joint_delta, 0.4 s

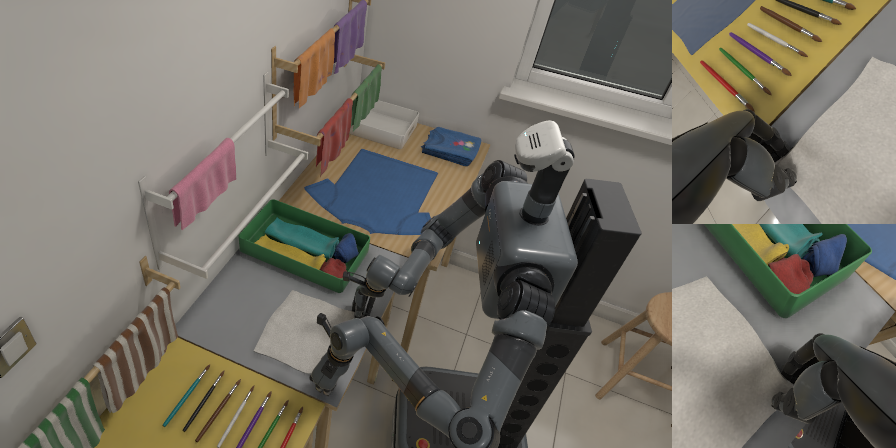R joints 24 14 -57 111 18 -114 160, 435 26 28, 15 48 -87, 4 -88 -48, 7, tips 17 36 124, 25 59 124, 6 59 125, -14 60 121. L joints 18 59 -39 119 46 -83 112, 495 223 28, -13 -49 -86, -49 -72 48, 8, tips 17 -36 123, 25 -60 124, 6 -60 125, -14 -60 121. Torso joints 618. Base. Camera 465 1039 1346, 4 -73 -68, -99 -12 7

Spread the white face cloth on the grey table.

R701586378480744488613514t500490500i501507501m500508500r499507500 L551485429494410431512513t500509501i501492500m500493500r499493500 B500500500
